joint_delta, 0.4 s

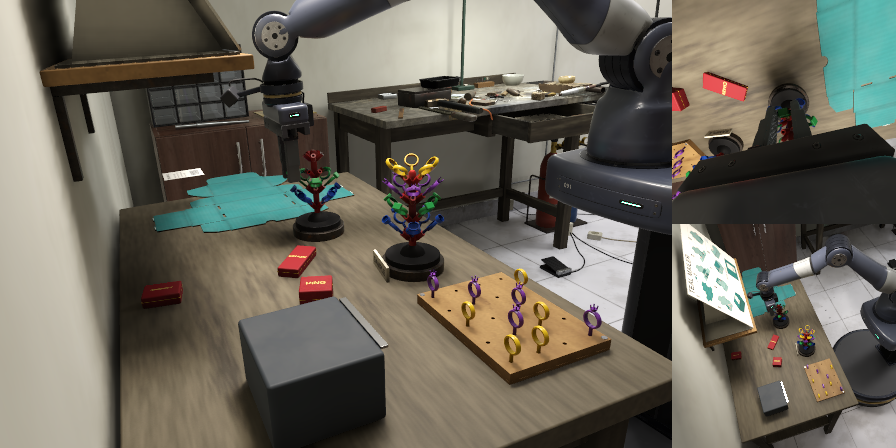R joints 24 59 51 -1 70 162, 607 -246 919, -2 0 -100, -9 -100 1, 21. Torso joints 521. Base. Camera 918 552 1151, -41 -84 -36, -89 46 -6

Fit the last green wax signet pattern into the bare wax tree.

R501497513500490500499
